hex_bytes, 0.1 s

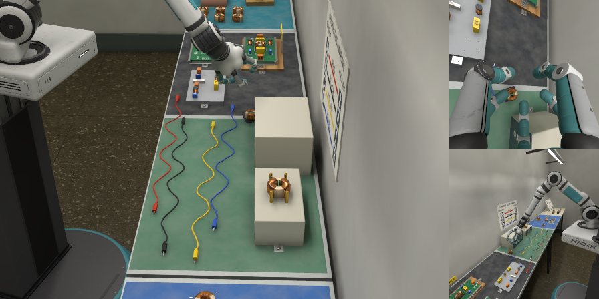R 39 869 1749, 39 71 58, 75 12 -65, 56, tips 0 -36 147, 34 -11 146, 21 29 146, -21 29 146, -34 -11 146. Base. Camera 1037, -1 55 83, 100 1 0

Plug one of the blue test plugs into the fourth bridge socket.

7727818C78B97CB7DEA4D800800800800800800800800800800800800800800800800800800
